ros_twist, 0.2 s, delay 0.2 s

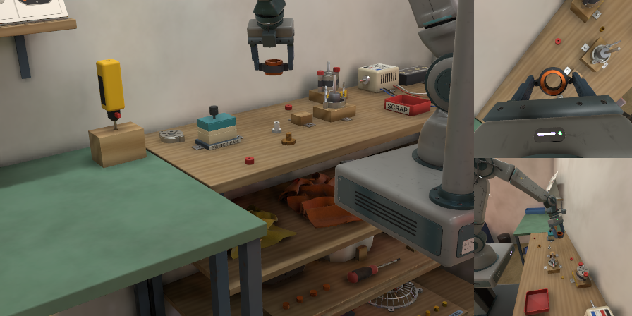R 565 106 954, 28 -24 -93, -64 -77 0, 77. Camera -677 889 1252, 83 -44 -35, -48 -87 -4

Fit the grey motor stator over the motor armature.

twist: {linear: {x: -0.072, y: -0.196, z: 0.004}, angular: {x: 0.01, y: 0.00, z: 0.98}}
gripper: {position: 0.067}
